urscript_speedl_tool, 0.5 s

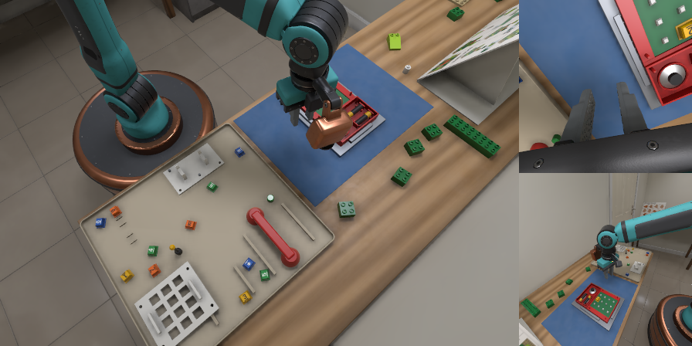R 78 552 397, 1 100 1, 92 -1 40, 27. Camera 646, -3 91 42, 100 3 0

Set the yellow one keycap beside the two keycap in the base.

speedl(in_tool([-0.106, -0.259, 0.000, 0.00, 0.00, 0.67]), a=5)
rq_move(192)
